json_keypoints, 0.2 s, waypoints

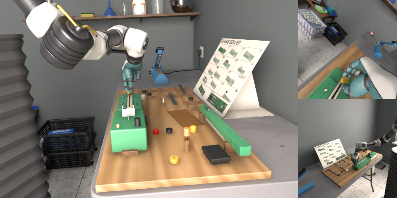R 409 -350 90, 0 0 -100, 76 65 0, 14, tips 15 31 124, 24 60 126, 6 59 126, -10 40 66, -22 39 59. Base. Camera -435 -810 315, 88 39 -27, 40 -92 -5
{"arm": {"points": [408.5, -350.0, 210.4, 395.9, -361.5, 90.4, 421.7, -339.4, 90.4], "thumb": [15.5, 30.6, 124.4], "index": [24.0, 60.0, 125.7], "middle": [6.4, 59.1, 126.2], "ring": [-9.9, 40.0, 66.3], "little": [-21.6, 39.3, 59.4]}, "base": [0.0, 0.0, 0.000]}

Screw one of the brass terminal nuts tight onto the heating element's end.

{"arm": {"points": [408.5, -350.6, 210.3, 400.7, -357.1, 90.3, 415.9, -344.1, 90.3], "thumb": [16.0, 43.1, 120.3], "index": [22.5, 54.5, 123.7], "middle": [5.9, 52.7, 122.6], "ring": [-9.9, 40.0, 64.3], "little": [-21.0, 39.2, 58.7]}, "base": [0.1, 0.0, 0.000]}
